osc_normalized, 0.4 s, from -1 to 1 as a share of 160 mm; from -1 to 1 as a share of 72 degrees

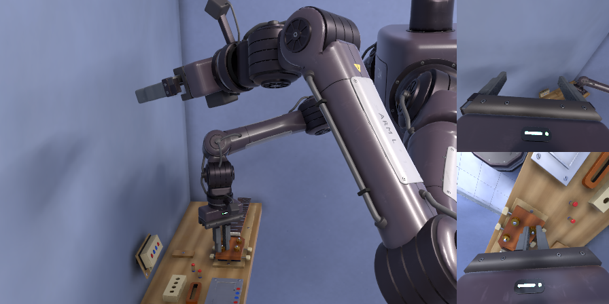R 491 -278 896, 0 0 -100, 79 61 0, 14. L 473 195 1428, 80 -53 -29, -54 -84 5, 110. Base. Camera 260 1003 1592, 15 -94 -31, -99 -15 -3

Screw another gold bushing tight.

[0.001, 0.003, 0.008, 0.001, 0.000, 0.046, 0.48, 0.000, 0.000, 0.000, 0.000, 0.000, 0.000, -1.00, 0.000, 0.000, 0.000]
